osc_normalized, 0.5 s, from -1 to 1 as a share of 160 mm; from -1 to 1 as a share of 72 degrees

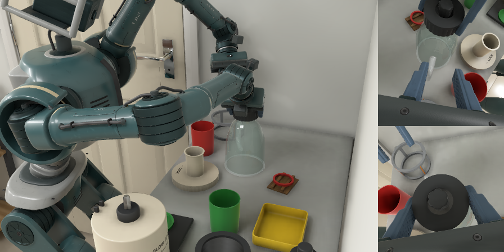R 480 124 180, 7 68 -73, 99 -10 0, 71. L 434 226 196, 20 -64 -74, -95 -30 1, 37. Base. Camera 535 -954 697, -18 87 -46, 98 18 -4

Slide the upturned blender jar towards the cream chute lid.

[-0.001, 0.006, 0.012, -0.003, 0.000, -0.001, -0.68, 0.000, 0.000, 0.000, 0.000, 0.000, 0.000, 0.32, 0.000, 0.000, 0.000]
